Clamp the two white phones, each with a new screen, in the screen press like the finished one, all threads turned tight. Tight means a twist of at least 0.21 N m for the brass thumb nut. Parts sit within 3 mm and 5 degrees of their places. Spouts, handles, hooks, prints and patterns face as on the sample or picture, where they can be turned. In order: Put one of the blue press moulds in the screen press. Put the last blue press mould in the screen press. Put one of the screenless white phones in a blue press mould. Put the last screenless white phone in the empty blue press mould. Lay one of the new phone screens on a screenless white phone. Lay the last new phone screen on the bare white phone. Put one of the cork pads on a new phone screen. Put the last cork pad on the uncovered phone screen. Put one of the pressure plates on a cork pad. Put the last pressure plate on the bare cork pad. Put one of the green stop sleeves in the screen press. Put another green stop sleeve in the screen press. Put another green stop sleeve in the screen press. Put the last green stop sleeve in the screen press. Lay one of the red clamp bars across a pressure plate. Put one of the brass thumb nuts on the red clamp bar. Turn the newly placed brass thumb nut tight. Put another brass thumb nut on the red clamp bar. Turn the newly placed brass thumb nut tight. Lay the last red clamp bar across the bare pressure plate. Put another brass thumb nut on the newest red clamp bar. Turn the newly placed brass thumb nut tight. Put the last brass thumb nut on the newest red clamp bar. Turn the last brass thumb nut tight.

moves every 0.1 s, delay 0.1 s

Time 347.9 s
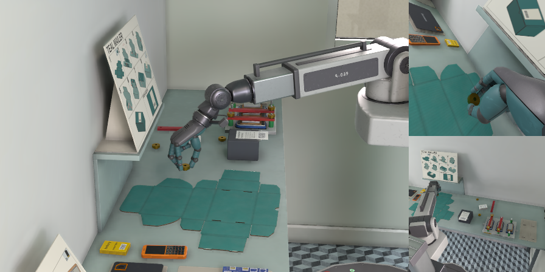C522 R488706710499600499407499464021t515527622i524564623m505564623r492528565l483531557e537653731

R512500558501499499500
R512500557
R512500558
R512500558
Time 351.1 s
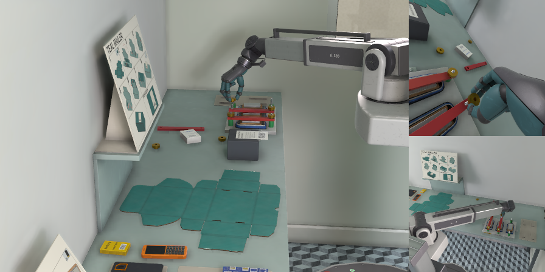C522 R529712889500600499409500458021t515527622i524564622m505564623r492529565l483531557e567659884

Rt501518494i498491498m501492497
hold
hold
hold
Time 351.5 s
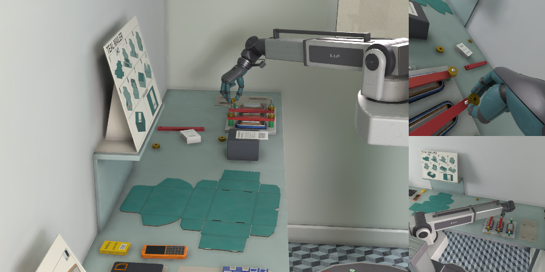C522 R529713889500600500409500458022t515527622i523564623m507564623r492529565l483531557e567659884

R499500499
hold
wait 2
R499501499501500501500
R499503499502500502500
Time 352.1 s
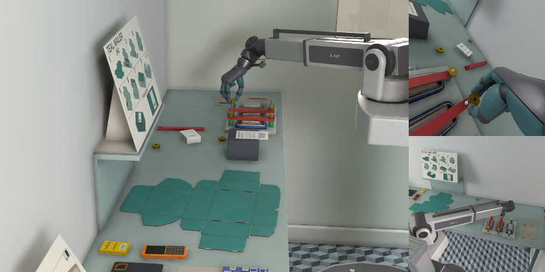C522 R529713889500600500409500458022t514527622i523564623m507564623r492529565l483531557e567659884

R499505498502500502500
R499506499
R499506499
R499506500
